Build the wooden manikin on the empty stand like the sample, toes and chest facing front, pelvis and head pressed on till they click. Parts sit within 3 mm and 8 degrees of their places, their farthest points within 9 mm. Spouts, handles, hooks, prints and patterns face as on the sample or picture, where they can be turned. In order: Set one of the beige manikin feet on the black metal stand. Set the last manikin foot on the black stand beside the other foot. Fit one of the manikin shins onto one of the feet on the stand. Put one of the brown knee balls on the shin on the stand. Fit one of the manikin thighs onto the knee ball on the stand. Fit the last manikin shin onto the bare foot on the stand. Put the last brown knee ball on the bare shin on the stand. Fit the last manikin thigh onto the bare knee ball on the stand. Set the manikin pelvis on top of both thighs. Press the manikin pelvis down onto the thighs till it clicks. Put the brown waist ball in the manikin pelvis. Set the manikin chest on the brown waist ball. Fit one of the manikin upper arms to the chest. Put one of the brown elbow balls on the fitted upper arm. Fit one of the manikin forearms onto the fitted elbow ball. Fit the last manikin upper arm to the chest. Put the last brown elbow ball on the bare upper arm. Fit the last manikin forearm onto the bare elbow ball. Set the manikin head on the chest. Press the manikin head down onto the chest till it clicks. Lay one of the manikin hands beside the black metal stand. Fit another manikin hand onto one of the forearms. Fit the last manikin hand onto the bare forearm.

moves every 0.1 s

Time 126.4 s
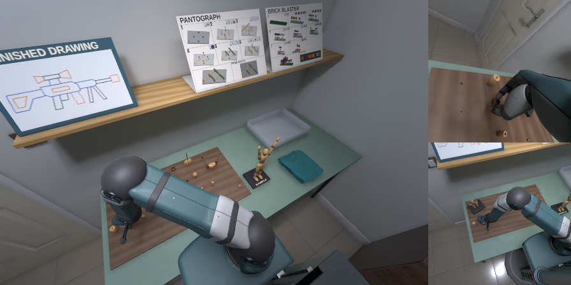C545 R393712316505600498404505529005t515535624i516565625m506544564e449577302 E472547

R531493543500510499500
R528499546500511500500
R525504548500511500500
R522509549500511500500
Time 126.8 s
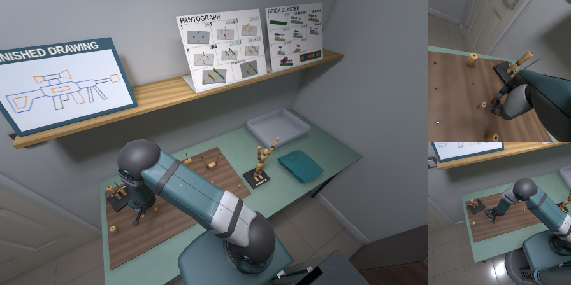C545 R404712335504600497410505544005t515535624i515565625m506545563e455574313 E472547

R518513549500511500500
R515517547500510500500
R512519545500509500500
R509518539501507500500
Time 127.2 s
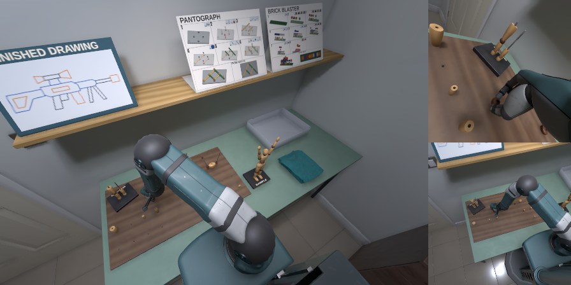C545 R410719354504600497418505557005t515535624i515565625m506545563e458581324 E472547

R507515532501505500500
R505510521500504500500
R503504510500502500500
hold
